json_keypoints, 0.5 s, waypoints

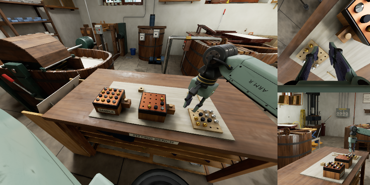R 633 -26 137, 0 1 -100, 42 91 0, 32. Base. Camera 230 43 486, 66 39 -64, 51 -86 0
{"arm": {"points": [633.0, -27.0, 257.1, 621.8, -49.9, 137.0, 643.6, -2.7, 137.2]}, "base": [0.0, 0.0, 0.000]}

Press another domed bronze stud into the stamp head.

{"arm": {"points": [656.3, -81.1, 185.2, 645.6, -104.3, 65.2, 667.4, -57.1, 65.3]}, "base": [0.0, 0.5, 0.000]}
